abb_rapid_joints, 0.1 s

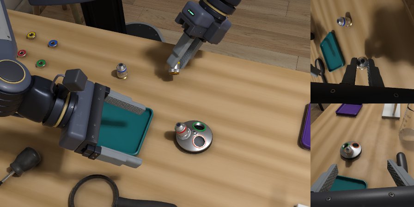R joints 6 72 12 29 23 65 96, 752 -74 876, 28 77 -57, 94 -34 0, 96. L joints 6 48 12 80 16 45 6, 594 60 846, 15 -64 -75, -23 72 -66, 20. Torso joints 421. Camera 1092 -118 1418, -58 14 -80, 31 95 -5
T_ROB_R: MoveAbsJ [5.7,72.0,12.5,29.2,23.4,64.6,95.7], vmax, fine, tool0;
T_ROB_R: g_MoveTo 96.0;
T_ROB_L: MoveAbsJ [5.7,47.8,11.6,79.7,16.4,44.6,5.7], vmax, fine, tool0;
T_ROB_L: g_MoveTo 19.5;
Set_torso [420.8];

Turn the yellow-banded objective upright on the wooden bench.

T_ROB_L: MoveAbsJ [1.2,51.6,5.1,70.5,18.8,57.6,31.0], vmax, fine, tool0;
T_ROB_L: g_MoveTo 8.8;
